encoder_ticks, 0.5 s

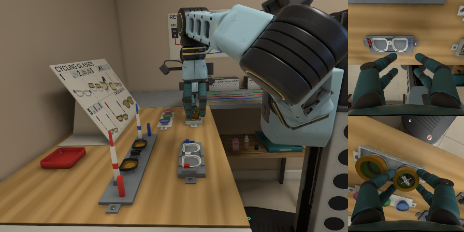R joints 141 13 -119 103 -43 71 125, 382 -6 46, 0 0 -100, -55 83 0, 41, tips 19 -28 132, 19 29 131, -19 29 131, -19 -29 131. L joints 152 63 -116 124 -51 101 -19, 323 229 128, 0 0 -100, 22 -98 0, 35, tips 19 26 131, 19 -25 131, -19 -25 131, -19 26 131. Torso joints 457. Base. Camera 211 766 290, 30 -90 -31, -95 -29 -6
3648,2194,690,3223,1562,2852,3471,41,19,-28,132,19,29,131,-19,29,131,-19,-29,131,3781,2761,733,3456,1470,3201,1835,35,19,26,131,19,-25,131,-19,-25,131,-19,26,131,457,0,0,2048

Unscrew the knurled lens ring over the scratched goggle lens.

3517,2251,823,3222,1429,2949,2736,24,19,-16,127,19,8,125,-19,9,125,-19,-8,126,3782,2760,733,3455,1471,3203,1835,35,19,26,131,19,-26,131,-19,-26,131,-19,26,131,457,0,0,2048
